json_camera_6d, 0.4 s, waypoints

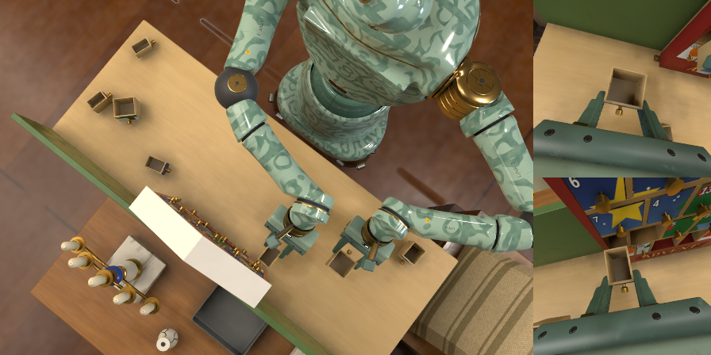R 23 169 1149, -35 53 77, -79 -61 6, 35. L 198 193 1167, -34 51 79, -78 -62 6, 53. Base. Camera 1335, 0 -10 -100
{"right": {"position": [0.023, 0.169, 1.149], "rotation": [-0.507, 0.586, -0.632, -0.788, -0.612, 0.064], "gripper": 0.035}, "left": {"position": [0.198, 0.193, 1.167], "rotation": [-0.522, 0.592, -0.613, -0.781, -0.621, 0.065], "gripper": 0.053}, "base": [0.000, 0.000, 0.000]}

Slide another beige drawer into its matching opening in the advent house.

{"right": {"position": [0.018, 0.171, 1.149], "rotation": [-0.505, 0.585, -0.635, -0.790, -0.610, 0.067], "gripper": 0.000}, "left": {"position": [0.198, 0.194, 1.167], "rotation": [-0.512, 0.604, -0.611, -0.792, -0.608, 0.062], "gripper": 0.043}, "base": [0.000, 0.000, 0.000]}
